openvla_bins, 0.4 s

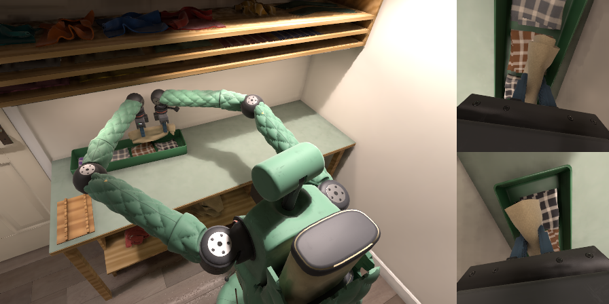R -374 -136 1458, -4 74 68, 38 64 -67, 21. L -489 -108 1419, -5 73 68, -37 -65 67, 22. Base. Camera 1045, 4 -74 -68

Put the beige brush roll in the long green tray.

128 130 132 128 128 128 47 127 130 132 128 128 128 48 128 128 128
